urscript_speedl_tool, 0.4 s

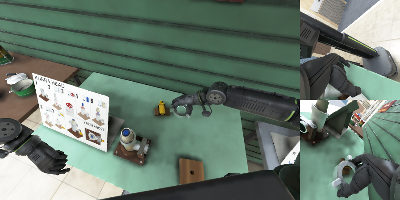R 160 509 335, -2 100 0, -87 -2 49, 73, tips 13 -3 104, 18 83 105, 3 83 105, -11 77 102, -23 78 90. L -323 494 95, 25 95 21, -65 0 76, 41, tips 12 -3 104, 13 -75 105, 5 -37 62, -8 -34 55, -18 -33 50. Base. Head -8 52. Camera 629, 0 79 62, 100 0 0

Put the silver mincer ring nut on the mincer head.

speedl(in_tool([0.143, 0.119, -0.111, -0.02, 0.03, -0.71]), a=5) # right
rq_move(70) # right
set_thumb([-0.002, 0.000, 0.000]) # right
set_index([0.000, 0.000, 0.000]) # right
set_middle([0.000, 0.000, 0.000]) # right
set_ring([0.001, 0.002, 0.002]) # right
set_little([0.000, 0.000, 0.000]) # right
speedl(in_tool([0.000, 0.000, 0.000, 0.00, 0.00, 0.00]), a=5) # left
rq_move(124) # left
set_thumb([0.000, 0.000, 0.000]) # left
set_index([0.000, 0.000, 0.000]) # left
set_middle([0.000, 0.000, 0.000]) # left
set_ring([0.000, 0.000, 0.000]) # left
set_little([0.000, 0.000, 0.000]) # left
set_base([0.000, 0.000, 0.000])
set_head([0.00, 0.00])
